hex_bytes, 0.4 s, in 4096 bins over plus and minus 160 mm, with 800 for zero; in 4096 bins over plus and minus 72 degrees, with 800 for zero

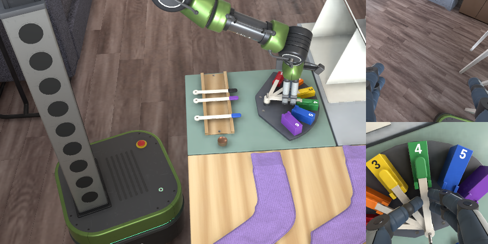R 246 958 1019, -1 100 -10, -21 -10 -97, 7, tips 0 -15 145, 12 9 147, -12 9 146. L -242 789 1699, 60 71 36, 51 0 -86, 126, tips 0 75 145, 12 -74 147, -12 -74 147. Base. Camera 1780, -5 71 70, 100 7 0

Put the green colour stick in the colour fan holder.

7FF7FC800800800800EF780073984D8008AF8458008A183D800800800800800800000800800800800800800800800800800800800
